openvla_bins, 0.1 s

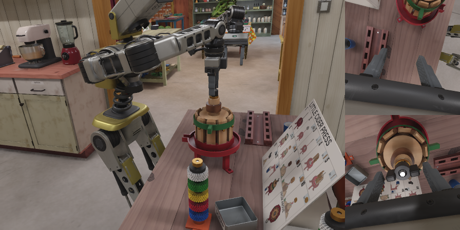R 151 -97 987, 5 91 41, 29 -41 87, 75. L 263 -228 1166, -5 100 5, -96 -7 29, 58. Base. Camera 1394, -6 -91 -41

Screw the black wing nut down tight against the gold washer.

128 128 128 127 127 126 123 128 128 128 128 128 128 133 128 128 128
